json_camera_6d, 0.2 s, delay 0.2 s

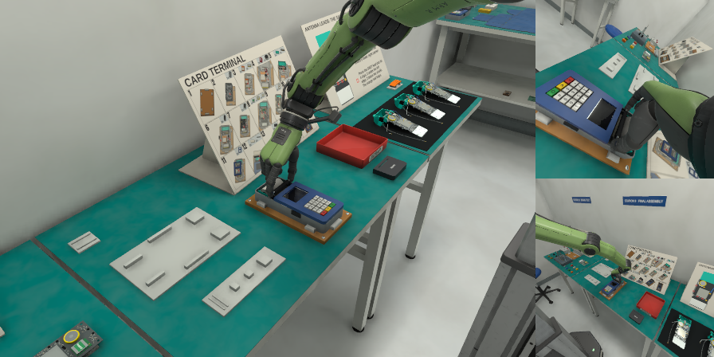R 30 15 979, -2 81 59, -62 45 -64, 42, tips 15 7 124, 15 84 125, 6 44 66, -10 42 58. Base. Camera 1443, 0 -82 -57
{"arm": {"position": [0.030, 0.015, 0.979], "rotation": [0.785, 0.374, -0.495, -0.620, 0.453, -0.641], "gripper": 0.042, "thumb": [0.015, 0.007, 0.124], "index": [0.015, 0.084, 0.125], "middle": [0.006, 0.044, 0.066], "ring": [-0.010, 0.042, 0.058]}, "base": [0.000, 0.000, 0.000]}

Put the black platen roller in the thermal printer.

{"arm": {"position": [0.030, 0.017, 0.980], "rotation": [0.785, 0.372, -0.496, -0.619, 0.453, -0.641], "gripper": 0.027, "thumb": [0.015, 0.012, 0.124], "index": [0.015, 0.078, 0.125], "middle": [0.006, 0.044, 0.065], "ring": [-0.010, 0.042, 0.058]}, "base": [0.000, 0.000, 0.000]}
